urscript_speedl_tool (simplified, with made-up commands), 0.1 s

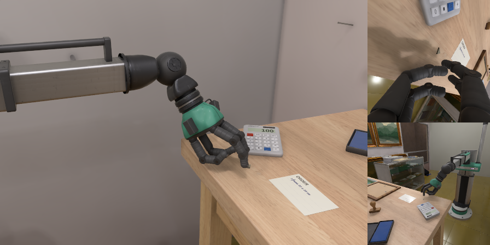R 98 409 699, 52 81 -28, 71 -59 -39, 0, tips 18 23 116, 18 34 147, -18 51 147, -18 20 110. Camera 422, 0 40 92, 100 0 0

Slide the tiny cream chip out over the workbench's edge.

speedl(in_tool([-0.010, 0.009, -0.007, 0.00, 0.00, 0.00]), a=5)
rq_move(255)
set_thumb([0.000, 0.000, 0.000])
set_index([0.000, 0.000, 0.000])
set_middle([0.000, 0.000, 0.000])
set_ring([0.000, 0.000, 0.000])
